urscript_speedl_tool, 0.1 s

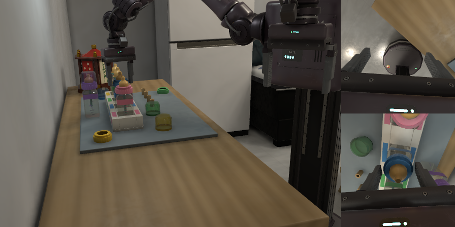R -187 236 1159, 1 100 0, -88 1 -47, 66. L 254 154 670, 0 100 0, -77 0 63, 110. Base. Camera 384, -1 30 95, 100 3 0

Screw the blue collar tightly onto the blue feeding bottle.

speedl(in_tool([-0.001, 0.003, 0.003, -0.02, -0.01, -2.06]), a=5) # right
rq_move(102) # right
speedl(in_tool([0.000, 0.000, 0.000, 0.00, 0.00, 0.00]), a=5) # left
rq_move(0) # left
set_base([0.000, 0.000, 0.00])
